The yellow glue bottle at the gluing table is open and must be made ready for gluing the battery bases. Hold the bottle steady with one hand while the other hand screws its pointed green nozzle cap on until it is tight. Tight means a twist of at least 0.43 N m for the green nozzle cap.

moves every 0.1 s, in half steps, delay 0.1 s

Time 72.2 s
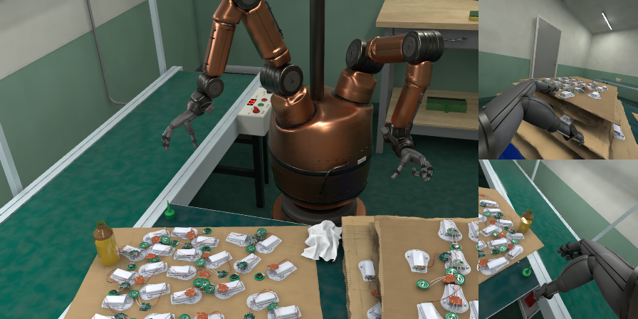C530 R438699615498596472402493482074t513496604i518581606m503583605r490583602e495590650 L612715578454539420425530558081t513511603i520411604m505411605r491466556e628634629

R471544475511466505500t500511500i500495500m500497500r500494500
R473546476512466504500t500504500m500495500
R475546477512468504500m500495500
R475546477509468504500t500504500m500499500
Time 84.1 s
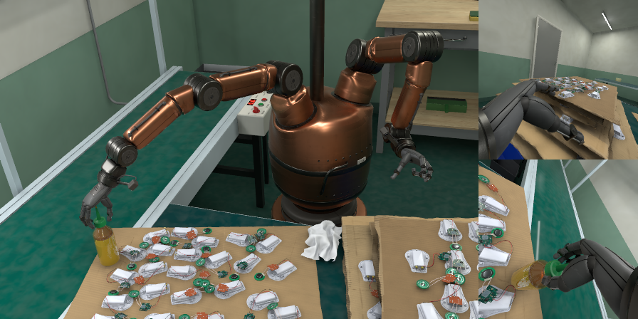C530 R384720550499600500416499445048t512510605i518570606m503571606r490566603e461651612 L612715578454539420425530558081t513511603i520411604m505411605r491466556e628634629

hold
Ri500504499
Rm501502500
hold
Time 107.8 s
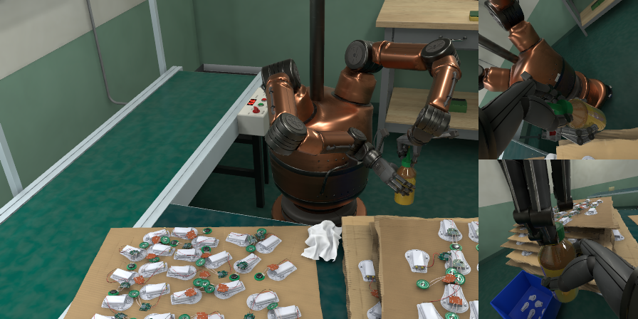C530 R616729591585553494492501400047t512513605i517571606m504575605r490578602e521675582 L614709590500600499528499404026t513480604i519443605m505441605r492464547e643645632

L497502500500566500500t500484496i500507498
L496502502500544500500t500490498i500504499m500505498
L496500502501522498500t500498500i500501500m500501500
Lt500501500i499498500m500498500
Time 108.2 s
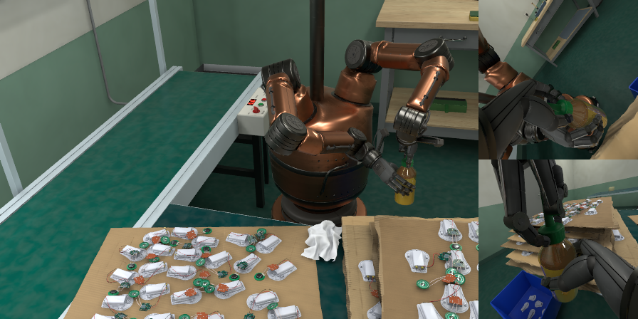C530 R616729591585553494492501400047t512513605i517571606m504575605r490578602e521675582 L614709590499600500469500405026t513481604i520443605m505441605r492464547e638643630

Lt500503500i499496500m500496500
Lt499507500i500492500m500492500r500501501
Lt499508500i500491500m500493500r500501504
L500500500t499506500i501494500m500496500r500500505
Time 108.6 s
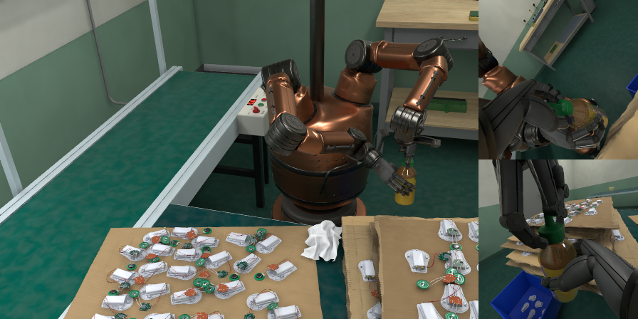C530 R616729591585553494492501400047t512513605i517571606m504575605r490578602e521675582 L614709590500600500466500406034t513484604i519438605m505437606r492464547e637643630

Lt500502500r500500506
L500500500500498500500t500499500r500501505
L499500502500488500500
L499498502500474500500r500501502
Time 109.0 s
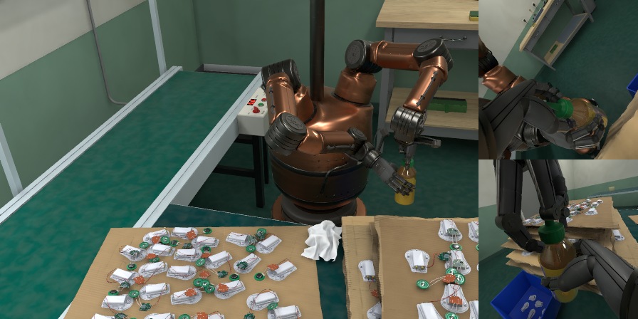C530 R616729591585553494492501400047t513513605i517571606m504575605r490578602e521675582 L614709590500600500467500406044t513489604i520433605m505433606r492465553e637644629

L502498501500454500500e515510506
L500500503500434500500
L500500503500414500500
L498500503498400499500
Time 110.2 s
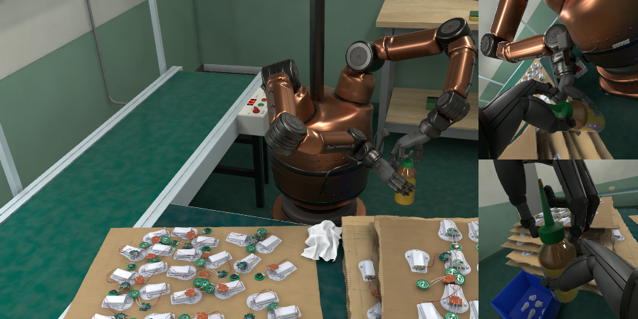C530 R616729591585553494492501400047t513513605i517571606m504575605r490578602e521675582 L613709591501600501600499501043t513488605i520432605m505433606r492466555e661634653

L497498500498392499500
L496500502500396500500
L497500500500410500500
L498498499498420499500
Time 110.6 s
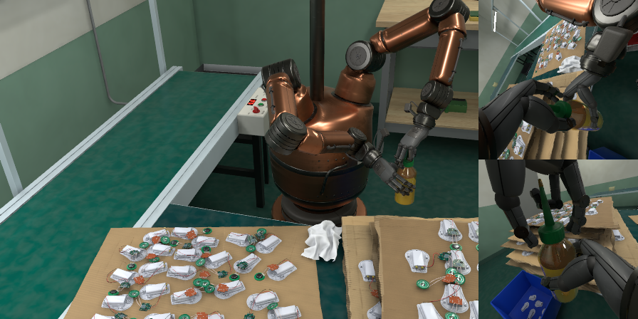C530 R616729591585553494492501400047t513513605i517571606m504575605r490578602e521675582 L612709591500600501569499572043t513488605i520432605m505433606r492466555e654616662

L500496497498422499500
L501496496498422499500e378448474
L502498497500420497500
L503500500502424497500e377476476
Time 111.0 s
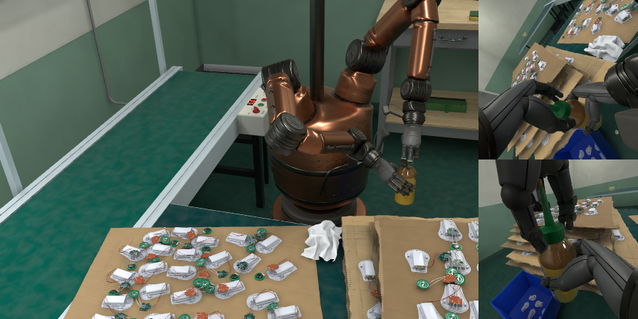C530 R616729591585553494492501400047t513513605i517571606m504575605r490578602e521675582 L612709590499600500517500599043t513488605i520432605m505433606r492466555e630601658

L501498498500432497500
L500500500500456497500
hold
hold
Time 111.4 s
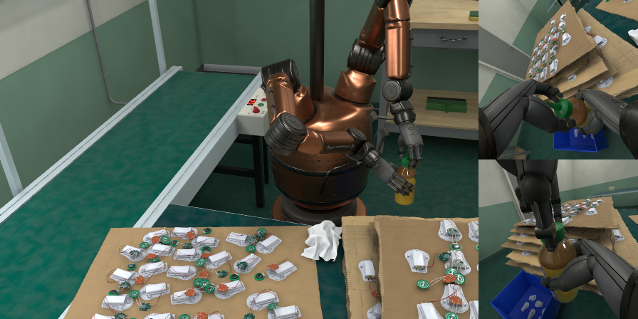C530 R616729591585553494492501400047t513513605i517571606m504575605r490578602e521675582 L613709590499600500472500596043t513488605i520432605m505433606r492466555e608597654

L500502500501500498500
hold
L497500500
hold
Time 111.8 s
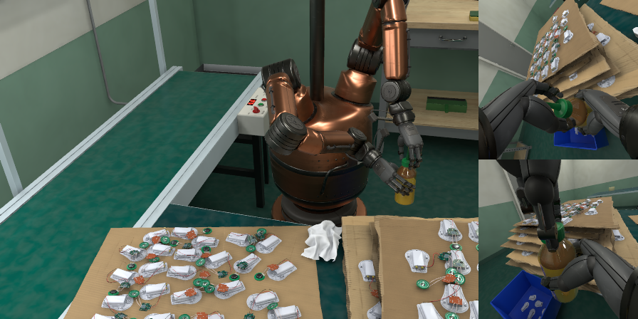C530 R616729591585553494492501400047t513513605i517571606m504575605r490578602e521675582 L613709590500600500468500595043t513488605i520432605m505433606r492466555e607598654

hold
L497498500500500503500t500496500i500504500m500504500
Lt500488500i500512500m500513500
L499500502500500500500t500488500i500512500
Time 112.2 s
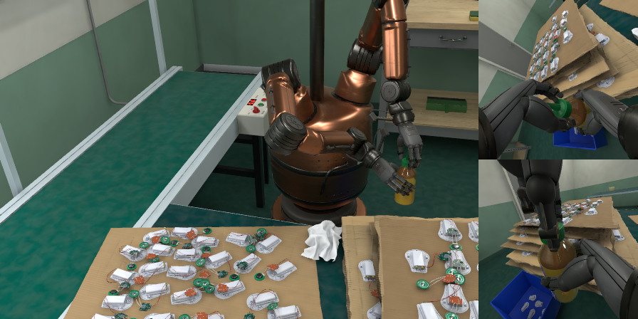C530 R616729591585553494492501400047t513513605i517571606m504575605r490578602e521675582 L612709590499600500469499595040t513487605i520434605m505435606r492466555e607598654

L499500502t500496500i500504500m500503499
Lt501489497i499502499m500505497r500500499
Lt502476491i498508497m500512494r500500497
Lt503468486i498514495m500517492
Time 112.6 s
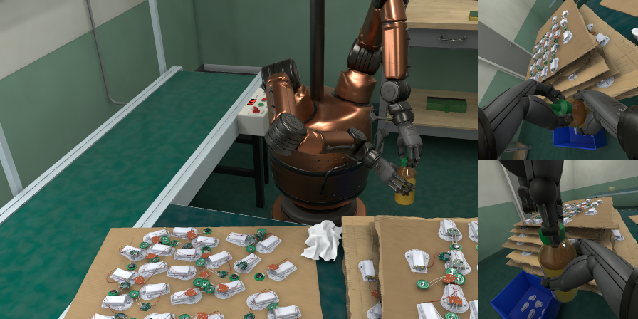C530 R616729591585553494492501400047t512513605i517571606m504575605r490578602e521675582 L612709590500600500469500595027t513480604i520441605m505439605r492466555e606597654

Lt502472488m500517493
Lt501475491m500518494r500500498
Lr500500498
Li498513497r500500498
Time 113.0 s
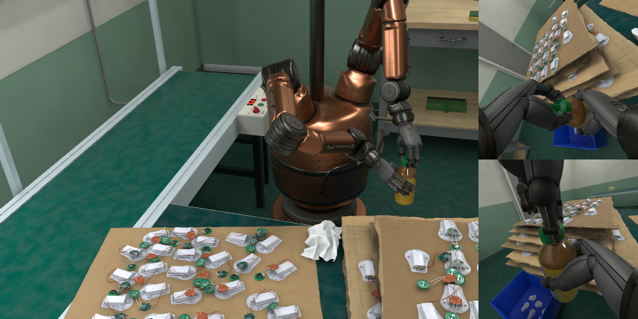C530 R616729591585553494492501400047t513513605i517571606m504575605r490578602e521675582 L612709590500600500468500595025t514478604i520443604m505439605r492466552e607598654

hold
L499500502500502500500t501474490r500500498
L499500502500514500500
L500500503502532501500
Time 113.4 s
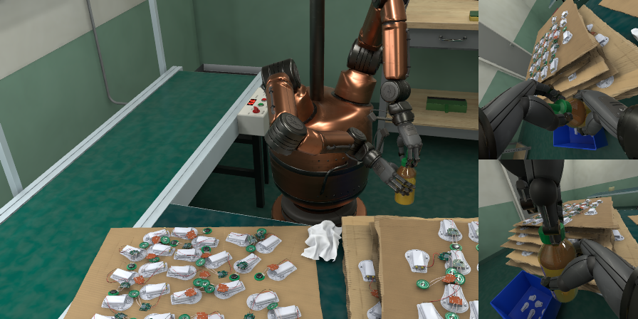C530 R616729591585553494492501400047t513513605i517571606m504575605r490578602e521675582 L612709590500600500470500595025t513479604i520443605m506440605r492466549e607598654

L500500503500554503500i499512496r500499498
L499500504500572503500t502470487i498514495m499519492
L499500504499578502500t503466484i498516494m499521491
L499500504499578502500t504463482i498517494m499522490r500499499
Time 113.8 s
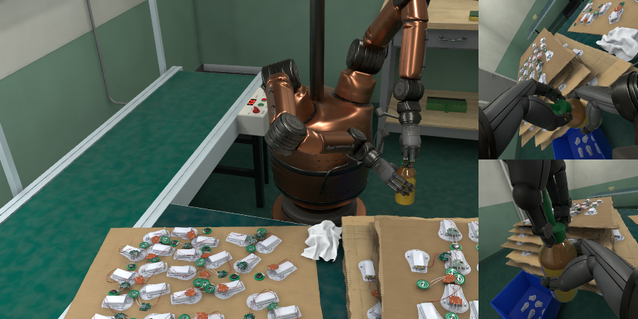C530 R616729591585553494492501400047t513513605i517571606m504575605r490578602e521675582 L612709591500600501512499599024t513478604i520444605m505440605r492465547e624600656

L502500504499578502500i498517494
L503500502500576503500r500499500
L504498501500572503500t503467485i497514495m498521491
L504498501499556502500t504463482i497516494m498523490e558556505
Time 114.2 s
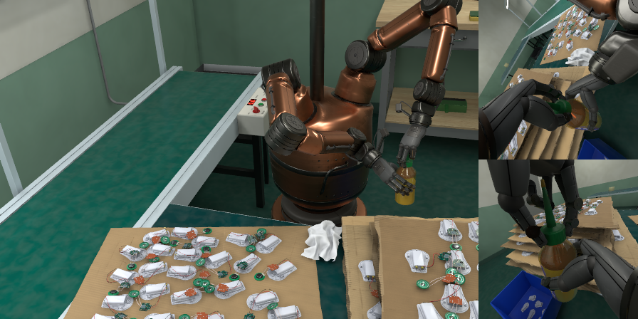C530 R616729591585553494492501400047t512513605i517571606m504575605r490578602e521675582 L612709591500600501564499577024t513478604i521444605m506440605r492464547e649611661

L502498501499538502500t503469487i497513496m499519492r500499499
L497498500499520502500t502474490i498510497m500517494
hold
hold
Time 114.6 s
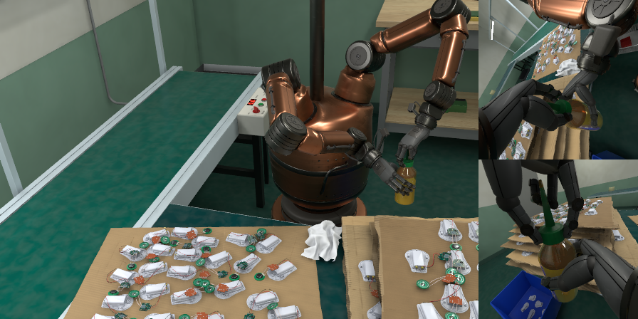C530 R616729591585553494492501400047t513513605i517571606m504575605r490578602e521675582 L613709591500600500581500559024t513479604i520444605m506440606r492463546e658620662

L499500502
hold
hold
L498500503
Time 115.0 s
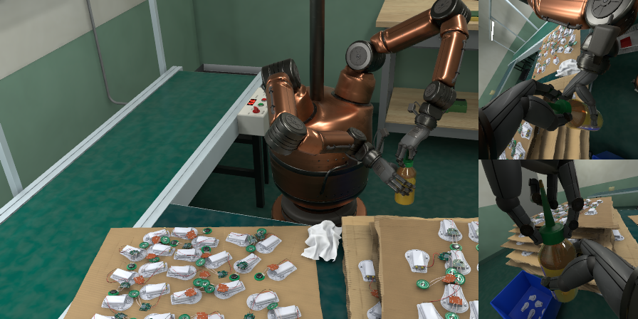C530 R616729591585553494492501400047t513513605i517571606m504575605r490578602e521675582 L613709591500600500580500559024t513478604i520443605m506439606r492463546e658620662

hold
hold
Lt503470488i498513496m499519492r500500501
Lt503474490i498511496m499518493
L500498500500506500500
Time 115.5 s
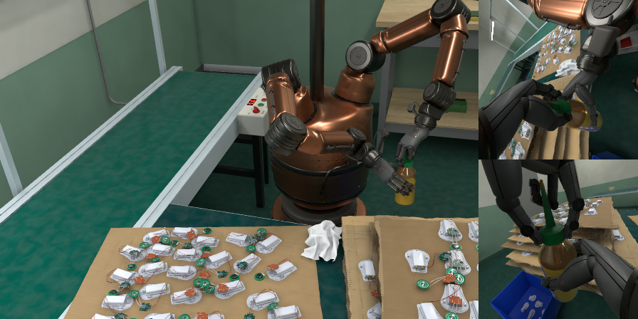C530 R616729591585553494492501400047t512513605i517571606m504575605r490578602e521675582 L613709591500600500580500559024t513478604i520444605m506439606r492463546e658620662

L501498498500516500500
L503500500500522500500
L503500500500526500500
L501500498500528500500
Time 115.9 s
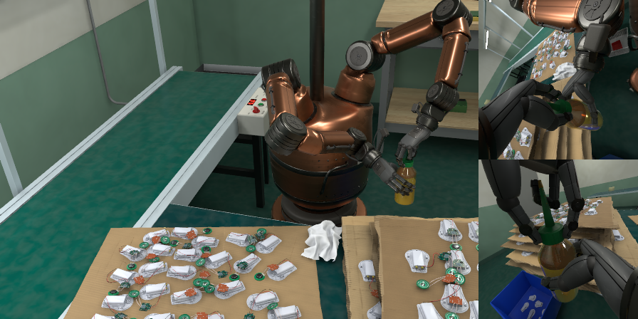C530 R616729591585553494492501400047t512513605i517571606m504575605r490578602e521675582 L613709591500600500587500549024t514478604i520443605m505440606r492463547e659622661

L500500500499528502500
L502500501499528502500t500470488i498514496m499518493
L502500501502528501500t500467485i498516495m499520491
L500500500502528501500t500463482i498518494m500521490
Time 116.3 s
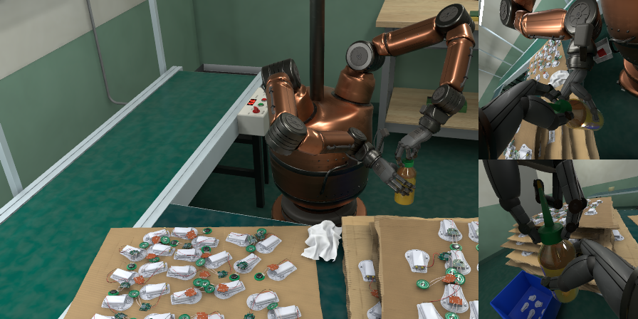C530 R616729591585553494492501400047t513513605i517571606m504575605r490578602e521675582 L613709591499600500594501533024t516478604i519443605m505441606r492463547e661627659

L500500500500528500500t499464482
L500500500500530500500t498464482
L499498502500530500500t497464482
R500498500500500500500 L500500500500500500500
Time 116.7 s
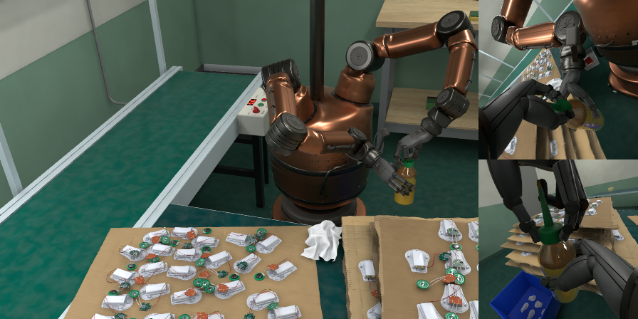C530 R616729591585553493491501400047t513513605i517571606m504574605r490578602e521675582 L614709591499600501600501510023t519478604i519443605m506442605r492463547e662632656

Lt494464482m498520491
L500498503
hold
hold
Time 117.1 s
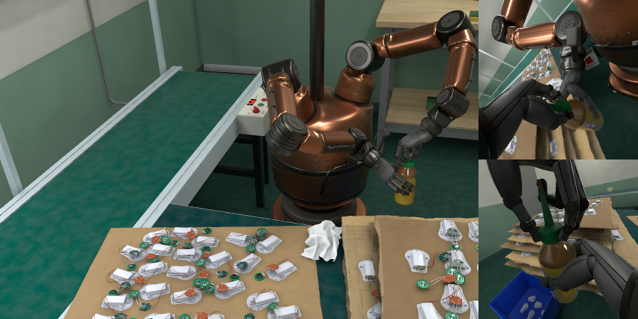C530 R616729591584553493491501400047t514513605i517571606m504574605r490578602e521675582 L614709591499600501599500513022t516478604i519444605m503441605r492463547e661632656

hold
L500500500500504500500t496465482i499516494
L500500500500508500500
Rt501530492m500491499 L500500500500510500500
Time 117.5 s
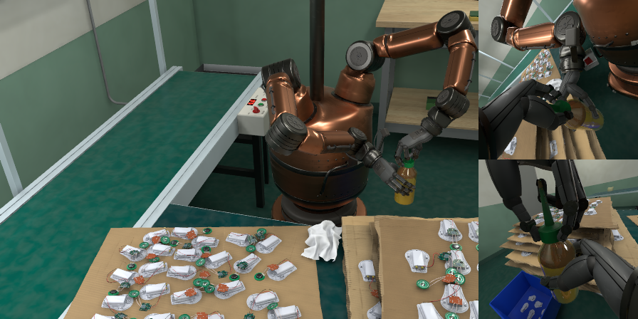C530 R616729591585553493491501400047t514513605i517571606m503574605r490578602e521675582 L614709591500600501599500511022t516477604i520445605m502441605r492463547e661632655

L500500500500510500500t495465483i498514495m502522490
L500500500499510502500
L500500500499510502500
L500500500500510500500
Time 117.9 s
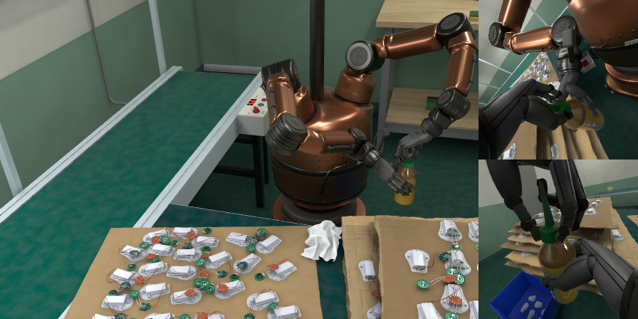C530 R616729591585553493491501400047t514513605i517571606m503574605r490578602e521675582 L614709591499600500600501505021t516477604i521445604m502441605r492463547e661633654

L497500500500510500500t493466483
Rt499530493i501483499m500491500 L498500499500510500500
L500500500500510500500
L500500500500510500500
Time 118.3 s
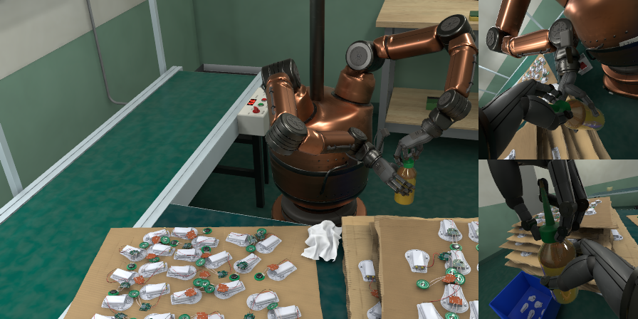C530 R616729591585553493491501400047t514513605i517571606m503575605r490578602e521675582 L614709591499600501600501499021t516477604i521445604m502441605r492463547e661634653

L500500500500512500500
L499500502500512500500t492466482
Rt498530492 L497500500500510500500
hold
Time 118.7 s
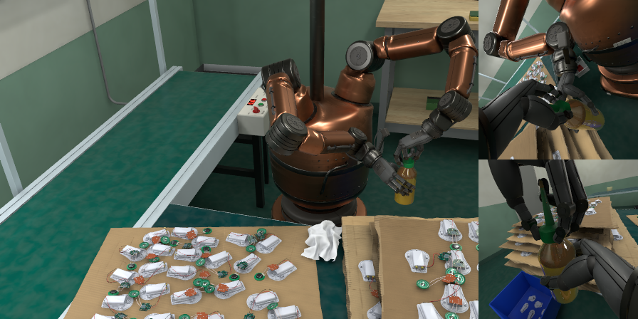C530 R616729591585553492490501400047t514513605i517571606m502575605r490578602e521675582 L614709591499600501600501493021t516476604i521445604m502441605r492463547e661635652

hold
L500500500500504500500
hold
Lt491466483m502523489
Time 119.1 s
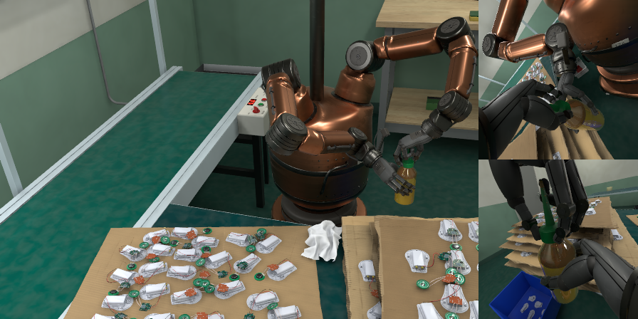C530 R616729591585553492490501400047t514513605i517571606m502575605r490578602e521675582 L614709591500600501600500491021t517476603i521445604m502441605r492463547e660635652

Rt497529492m501490499
hold
Lt492467483i498511496m507526486
L500500500500500500500
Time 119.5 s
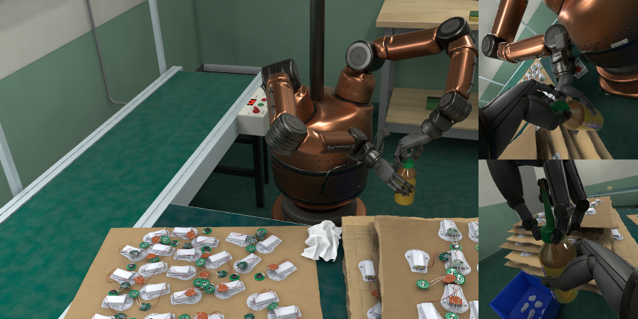C530 R616729591585553493491502400047t513514605i517572606m503575605r490578602e521675582 L614709591500600501600500490018t515475603i521448604m497441605r492463547e660635652

hold
Lt492468483m504525487
hold
L500500500500500500500
hold
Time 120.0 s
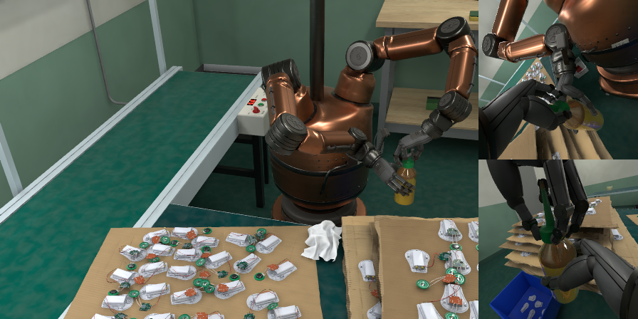C530 R616729591585553493490502400047t513514605i517572606m503575605r490578602e521675582 L614709591500600501600501492019t515475603i521448604m501440606r492463547e660635652

hold
Rt496529492m501490499
Lt494469484
Lt496485495i498505499m502513496
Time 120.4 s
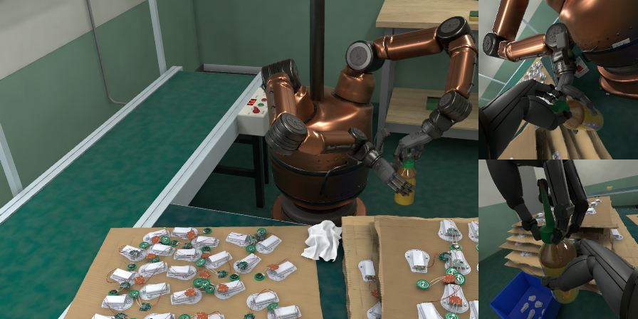C530 R616729591585553493490502400047t513514605i517572606m503575605r490578602e521675582 L614709591499600501600501493019t515475603i521448604m502440606r492463547e661635652

Lt500501500i500499500m500500501
Lt499502500i500498500m500498500
Lt498504500i500497500m500495500
Rt501529493m501489499r500493500 Lt496512500i500489500m500488499r500501502
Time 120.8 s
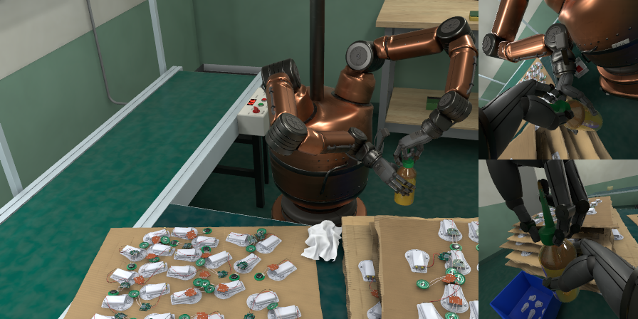C530 R616729591585553493491502400047t509514605i518572606m503575605r490578602e521675582 L614709591499600501600501492024t518478604i522445605m502439606r492463547e661635652

Lt495515500i499486500m502488499r500502505
L500498500i498486500m503496499r500502505
Rt505530493 Lt498505500i498494500r500502506
Lt500500501i499499501m502503500
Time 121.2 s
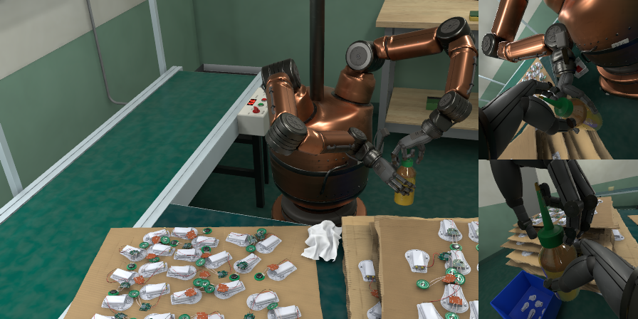C530 R616729591585553493492501400047t507513605i518570606m504575605r490577602e521675582 L614709591500600501600501491049t513491604i521431605m503427605r492465551e660635652

Rt506530493r499495500 Li499502500m501502500
Li500502500r500500501
Rt505530492r499497500 Lt500499500i500501500r500500501
L497498500500490500500
